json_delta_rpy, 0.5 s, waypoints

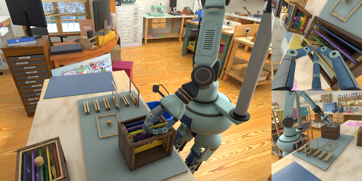R 419 242 1072, 73 0 -68, -68 -6 -73, 8, tips 0 -21 147, 8 2 146, -6 2 145. Base. Camera 635 644 1501, -32 -80 -52, -93 36 2

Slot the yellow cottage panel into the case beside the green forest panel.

{"arm": {"position": {"x": -0.5, "y": 1.3, "z": 3.1}, "rotation": {"roll": 0.0, "pitch": 0.1, "yaw": 0.0}, "grip": 0.11, "thumb": {"thumb_x": 0.0, "thumb_y": -5.0, "thumb_z": 0.0}, "index": {"index_x": 4.4, "index_y": 1.9, "index_z": 0.5}, "middle": {"middle_x": -4.4, "middle_y": 2.2, "middle_z": 0.5}}, "base": {"forward": 0.0, "left": 0.1, "turn_left": 0.0}}
